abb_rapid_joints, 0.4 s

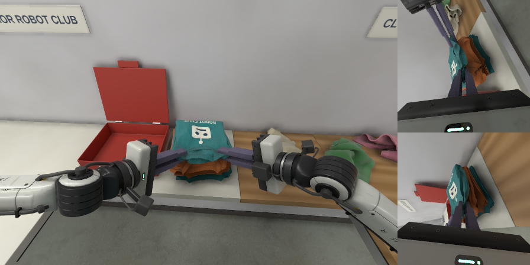R joints 22 45 -33 127 -134 47 -77, 502 -73 877, 63 64 -43, -36 -25 -90, 9. L joints 81 54 -105 132 6 -42 -5, 494 51 877, 71 -56 -43, -39 20 -90, 10. Torso joints 271. Base. Head 0 40. Camera 155 0 1249, 76 0 -64, 0 -100 0
T_ROB_R: MoveAbsJ [22.5,45.3,-33.4,127.1,-133.8,47.0,-76.6], vmax, fine, tool0;
T_ROB_R: g_MoveTo 9.3;
T_ROB_L: MoveAbsJ [81.2,53.9,-104.7,131.8,5.6,-41.9,-4.8], vmax, fine, tool0;
T_ROB_L: g_MoveTo 9.7;
Set_torso [270.9];
Set_base [0.0,0.0,0.0];
Set_head [0.0,40.2];

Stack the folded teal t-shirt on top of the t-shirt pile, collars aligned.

T_ROB_R: MoveAbsJ [22.4,45.4,-33.3,127.4,-133.8,47.2,-76.4], vmax, fine, tool0;
T_ROB_R: g_MoveTo 27.1;
T_ROB_L: MoveAbsJ [81.3,54.0,-104.7,132.1,5.6,-42.1,-4.8], vmax, fine, tool0;
T_ROB_L: g_MoveTo 29.7;
Set_head [-0.1,40.1];
